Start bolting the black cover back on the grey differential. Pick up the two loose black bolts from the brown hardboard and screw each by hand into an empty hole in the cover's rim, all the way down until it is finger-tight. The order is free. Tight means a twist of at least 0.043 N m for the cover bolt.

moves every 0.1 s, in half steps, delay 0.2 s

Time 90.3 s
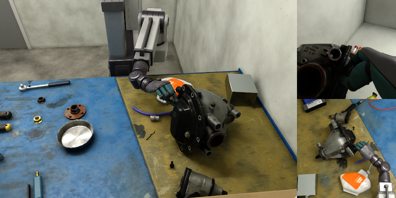C544 R526662417556542429529409469000t515536621i516560622m506536585r491531577l482532569e492663483

Ri502487496m501498496r500499496l501499496
Rm501499496r500499496l501499496
Rm500499496r500499496l501499496
Rm500499496r500499496l501500497
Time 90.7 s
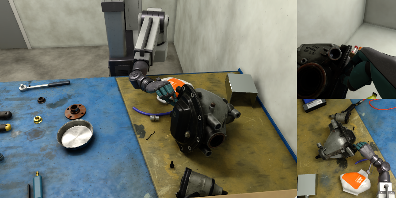C544 R527662417556542429529409469000t515536621i516559621m507533580r492530573l484530563e492663483

Rm500499496r500499496
Rt503518492m500499496r500499496l500501499
R504498501504500501500
R504496501516502504500m500500497r500500496l500501499
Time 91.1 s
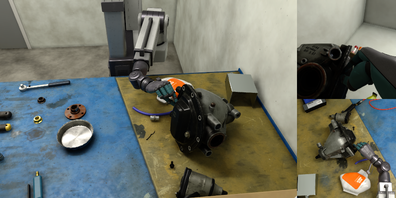C544 R527662417556542429529409469000t515536621i516559621m507532574r492528568l484530559e492663483

R504494501523504508500
R506494500526506508500
R504494499526506508500m500500498r500500497
R503494500526506508500
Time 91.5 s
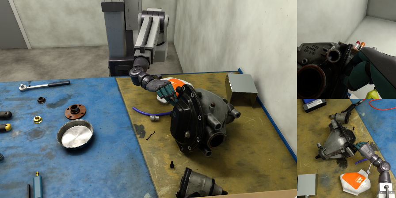C544 R527662417553553434531415457000t514536621i516559621m507532572r492528566l483531557e494657484

R504494501526506508500
R506494500527506509500
R504494501520504508500
R503494503510502504500
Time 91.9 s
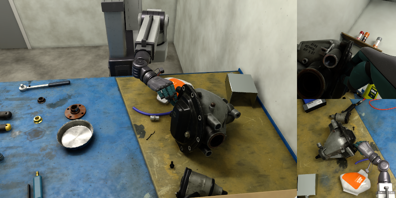C544 R527662416547568443534427441000t513536621i516559621m507532570r492528565l483531557e495649484

Rt506518492
hold
hold
Rt505514494i501493498l501500500
Rt505511496i500497499
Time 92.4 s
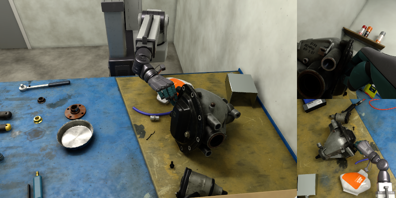C544 R527662416545571446534430437000t514536621i516558621m507532570r492528565l483531557e496647484

Rt505509497i500499500
Rt504508497i500501500
R499496501t502504499
R493494499t499500500i500499500r500500501
R479492493i500499500r500500501
R462490488t499501499i500501500r500500499
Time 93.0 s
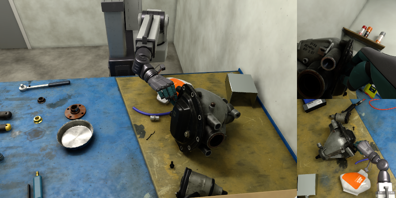C544 R526662417545571446534430437000t515535622i516560622m507532570r492528565l484531556e495646484

R450488485t500497500i500505501m500500504r500500502l500500502
R447488485t500491500i499509501m500502509r499501505l499500508
R447488485t501492501i499509501m500502511r499501506l499500506
R446488484m499502510l499501509
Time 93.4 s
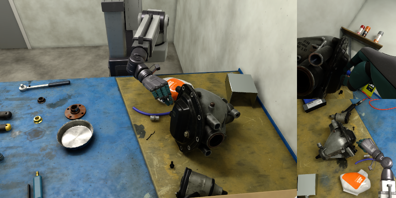C544 R518660414545571446534430437000t514533621i516562622m507532572r492528566l483531558e487645480

R452488484m499502508r500501503
R462490488m500501503r500501503l500501506
R476492493m500501503r500501503
R489496497m500501502r500501503
